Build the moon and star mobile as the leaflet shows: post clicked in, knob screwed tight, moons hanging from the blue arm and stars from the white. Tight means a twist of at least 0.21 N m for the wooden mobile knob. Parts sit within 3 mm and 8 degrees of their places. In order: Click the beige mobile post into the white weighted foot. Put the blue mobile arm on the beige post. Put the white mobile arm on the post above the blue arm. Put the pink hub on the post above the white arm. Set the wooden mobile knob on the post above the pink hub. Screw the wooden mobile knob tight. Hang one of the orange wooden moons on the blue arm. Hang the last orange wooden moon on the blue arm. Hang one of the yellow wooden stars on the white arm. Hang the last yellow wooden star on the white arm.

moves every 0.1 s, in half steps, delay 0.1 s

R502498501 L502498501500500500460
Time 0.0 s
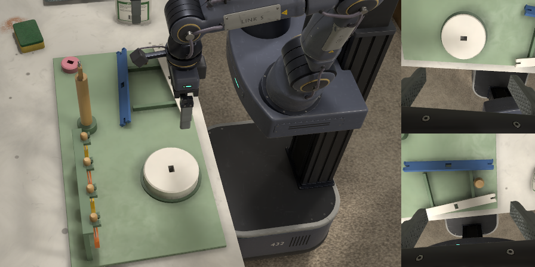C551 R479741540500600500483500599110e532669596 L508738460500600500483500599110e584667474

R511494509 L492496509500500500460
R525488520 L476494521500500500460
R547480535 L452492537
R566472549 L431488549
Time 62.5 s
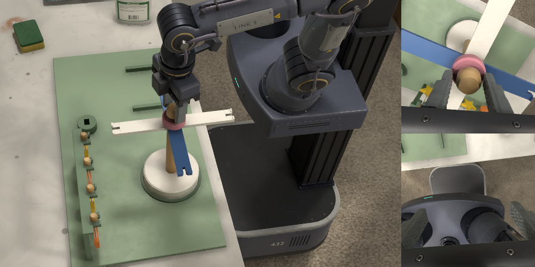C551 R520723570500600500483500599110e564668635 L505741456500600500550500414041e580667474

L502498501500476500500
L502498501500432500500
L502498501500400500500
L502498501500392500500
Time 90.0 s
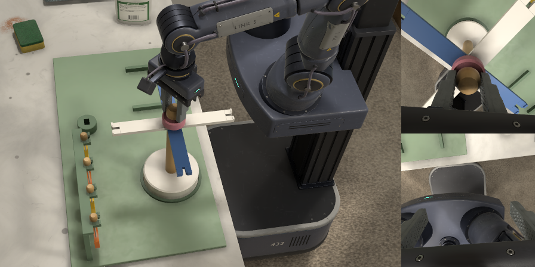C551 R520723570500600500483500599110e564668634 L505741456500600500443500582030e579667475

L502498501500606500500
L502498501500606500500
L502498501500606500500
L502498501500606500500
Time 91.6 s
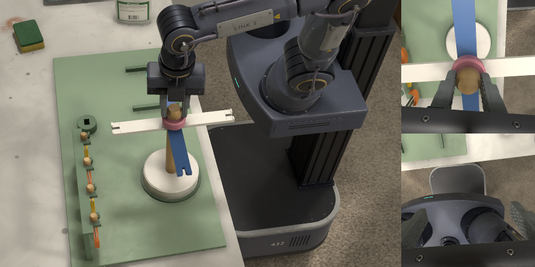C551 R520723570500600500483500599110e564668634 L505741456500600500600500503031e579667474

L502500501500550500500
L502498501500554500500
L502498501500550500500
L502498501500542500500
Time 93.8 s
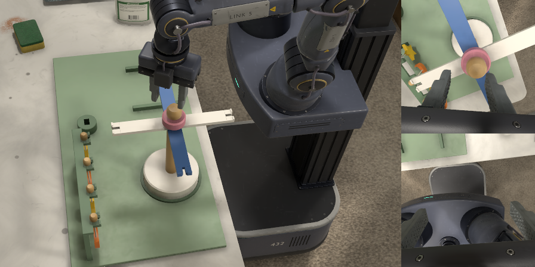C551 R520723570500600500483500599110e564668635 L499730456500600500598500479045e575668474

L438494510500442500500e436506513
L436510510500440500500
L436524510497442501500
L442532507499444502500
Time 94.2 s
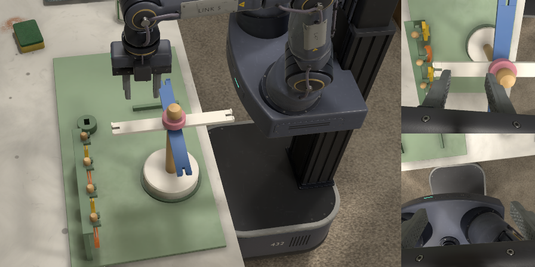C551 R520723570500600500483500599110e564668635 L485731458500600500598500521045e561670476

L444538504500442500500
L446542500500440500500
L448546497500442500500
L454546491499442502500
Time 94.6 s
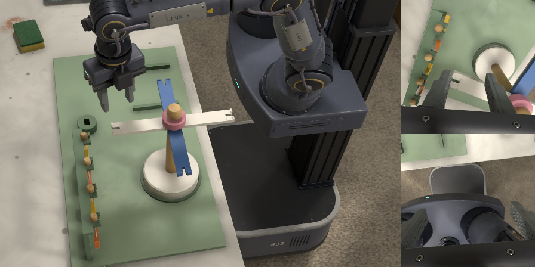C551 R520723570500600500483500599110e564668635 L473740458501600500580499560045e548674478

L456548483499442502500
L461546476499442502500
L466546468499442502500
L471546459500442500500
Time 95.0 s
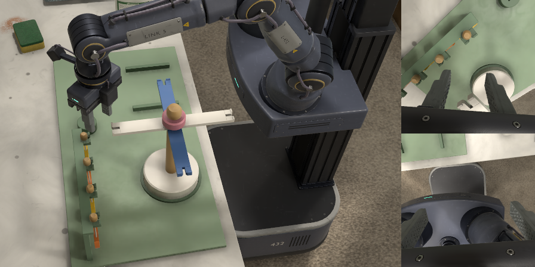C551 R520723570500600500483500599110e564669635 L464751453501600499547500588045e537680479

L477546453502442501500
L485538456499448502500
L490528466499460502500
L495516481499476502500
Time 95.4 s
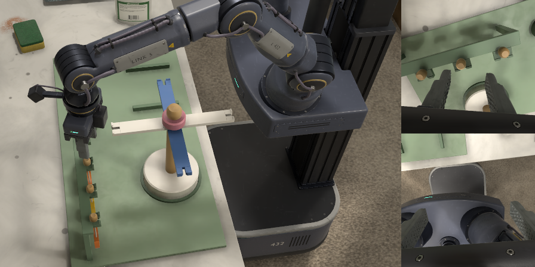C551 R520723570500600500483500599110e564669635 L460759444501600500511500599045e530687476

L498506492
L501498498
hold
hold
hold
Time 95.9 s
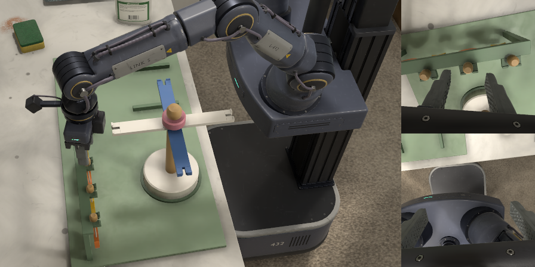C551 R520723570500600500483500599110e564669635 L459760443500600500507500600045e529687476

L502510501
L502524501
L502534501
L500534500
L502526501
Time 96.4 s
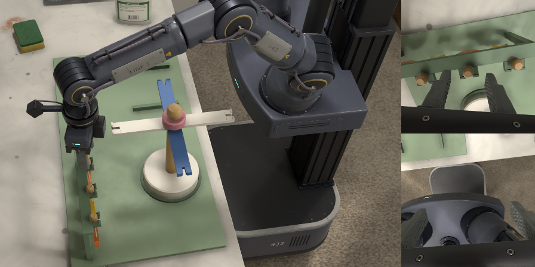C551 R520723570500600500483500599110e564669635 L459766443500600500507500600045e528689476

L502516501
hold
hold
hold
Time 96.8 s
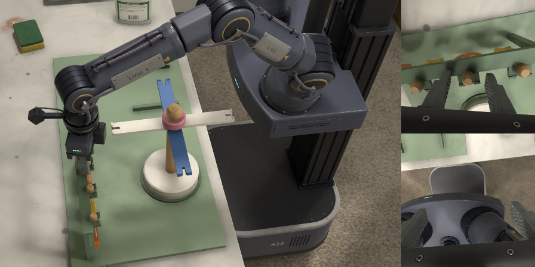C551 R520723570500600500483500599110e564669635 L459769443500600500507500600045e527689475

L502498501500500500460
L502498501500500500460
L502498501500500500460
L502498501500500500463
hold
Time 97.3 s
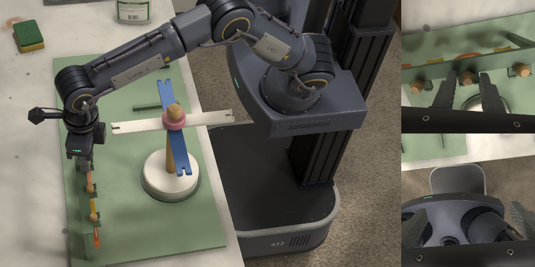C551 R520723570500600500483500599110e564669635 L459769443500600500507500600016e527689475

hold
hold
hold
hold
hold
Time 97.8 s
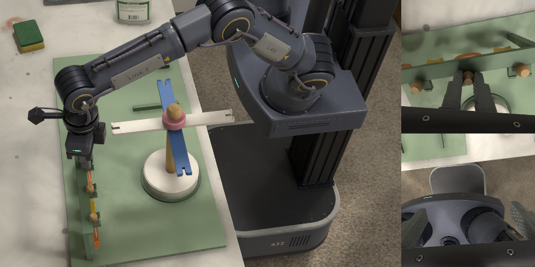C551 R520723570500600500483500599110e564669635 L459769443500600500507500600014e527689475

L502492501
L503488502
L517488503
L531490507
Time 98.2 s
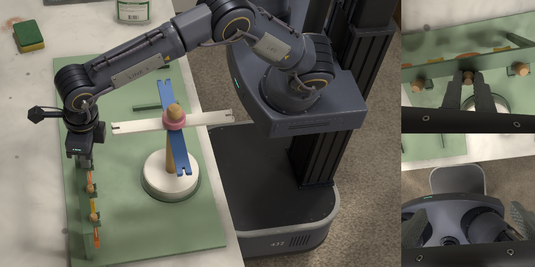C551 R520723570500600500483500599110e564669635 L459768443500600500507500600014e529688476

L535490516
L527488528
L516480554
L504472582e516472540
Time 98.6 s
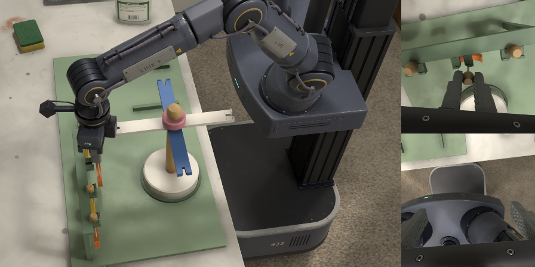C551 R520723570500600500483500599110e564668635 L465766447500600500507500600014e534682478

L500466600
L500464605
L505462601
L509460601
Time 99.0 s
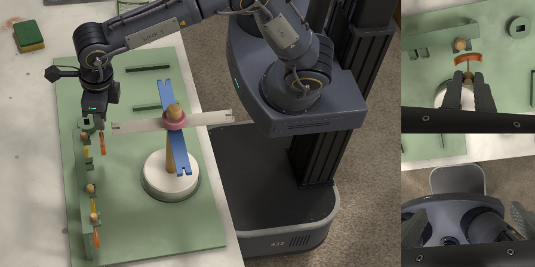C551 R520723570500600500483500599110e564668635 L465759469500600499507501600014e539676488

L524458596
L543458588
L567460568
L587464545
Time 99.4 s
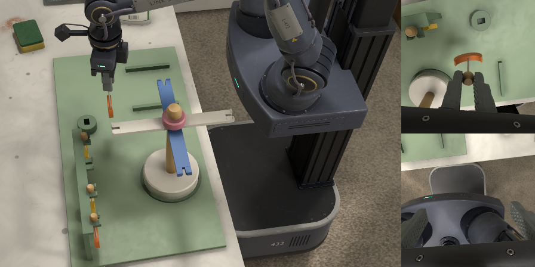C551 R520723570500600500483500599110e564668635 L471750488500600499507501600014e549670492

L603472522
L604484506501502498500
L587496499
L562502498
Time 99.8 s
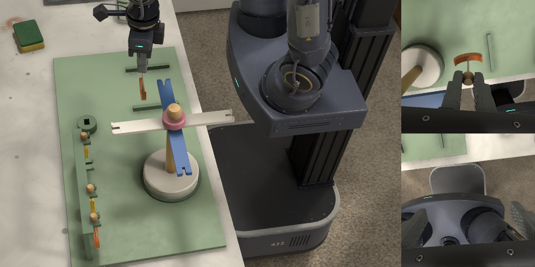C551 R520723570500600500483500599110e564668635 L492745493500600500508500600014e569665486

L533504499
hold
hold
hold
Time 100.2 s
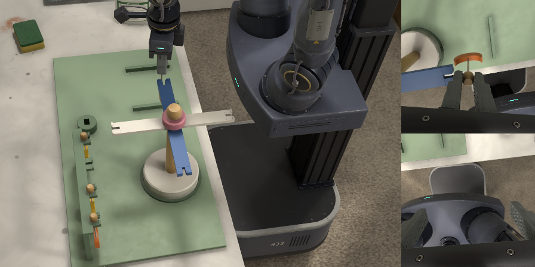C551 R520723570500600500483500599110e564668634 L498746493500600500508500600014e572665484

hold
hold
L503498499
hold
L503498499
L503498499
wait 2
L504502493500498500500
